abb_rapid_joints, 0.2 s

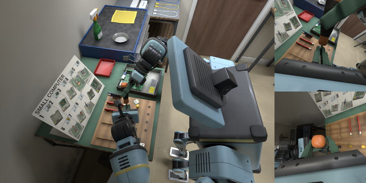R joints 126 26 -61 109 -101 79 86, 507 12 315, 48 57 -67, 15 -80 -58, 46. L joints -34 133 76 113 -49 38 -20, 487 48 244, 15 -80 -58, -96 -25 9, 5. Torso joints 381. Base. Camera 365 417 911, 11 -57 -81, -98 -20 0
T_ROB_R: MoveAbsJ [125.9,25.8,-61.1,109.2,-101.1,78.6,86.4], vmax, fine, tool0;
T_ROB_R: g_MoveTo 45.5;
T_ROB_L: MoveAbsJ [-33.6,132.8,76.1,112.9,-49.0,37.5,-20.3], vmax, fine, tool0;
T_ROB_L: g_MoveTo 4.6;
Set_torso [380.8];
Set_base [0.0,0.0,0.0];

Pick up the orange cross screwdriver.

T_ROB_R: MoveAbsJ [125.9,25.8,-61.1,109.3,-101.1,78.6,86.4], vmax, fine, tool0;
T_ROB_L: MoveAbsJ [-39.7,134.5,82.9,106.4,-51.1,42.9,-42.2], vmax, fine, tool0;
T_ROB_L: g_MoveTo 0.0;
Set_base [0.0,-0.2,0.0];
